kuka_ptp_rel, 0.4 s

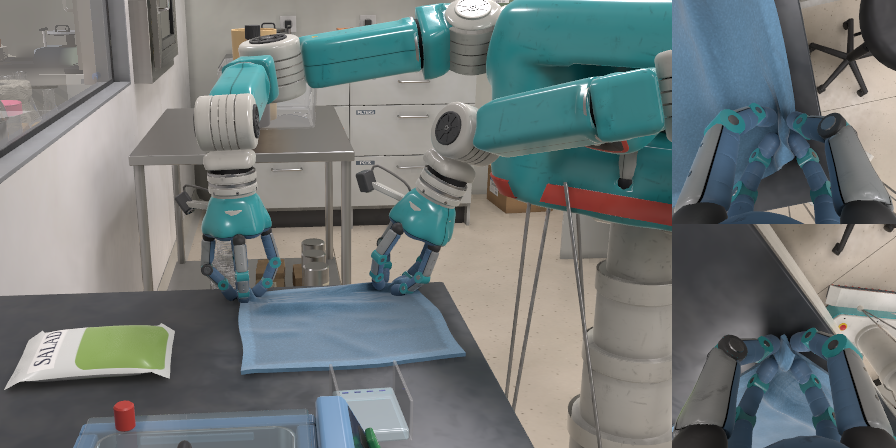R joints 65 59 -64 87 -94 82 78, 516 -315 13, -1 6 -100, -78 63 5, 18, tips 0 -14 123, 17 0 123, 0 18 123, -17 0 122. L joints 95 3 -89 85 -111 57 6, 378 -183 17, 23 -36 -90, -24 -92 30, 13, tips 0 13 124, 18 0 123, 0 -14 122, -14 0 122. Torso joints 376. Camera 1172 412 396, -72 -63 -29, -65 76 -1

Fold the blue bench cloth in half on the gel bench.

R: PTP_REL {A1 0.07, A2 -0.40, A3 -0.10, A4 0.09, A5 -0.17, A6 0.00, A7 0.48}
R: GRIP(0.0)
R: SET_thumb({thumb_x 0.0, thumb_y 5.5, thumb_z 0.3})
R: SET_index({index_x -5.9, index_y 0.0, index_z 0.4})
R: SET_middle({middle_x 0.0, middle_y -5.4, middle_z 0.3})
R: SET_ring({ring_x 5.5, ring_y 0.0, ring_z 0.2})
L: PTP_REL {A1 -0.40, A2 0.57, A3 -0.37, A4 0.59, A5 -0.41, A6 -0.29, A7 0.15}
L: GRIP(0.0)
L: SET_thumb({thumb_x 0.0, thumb_y -4.4, thumb_z -0.7})
L: SET_index({index_x -6.2, index_y 0.0, index_z 0.2})
L: SET_middle({middle_x 0.0, middle_y 4.5, middle_z 0.2})
L: SET_ring({ring_x 5.3, ring_y 0.0, ring_z 0.5})
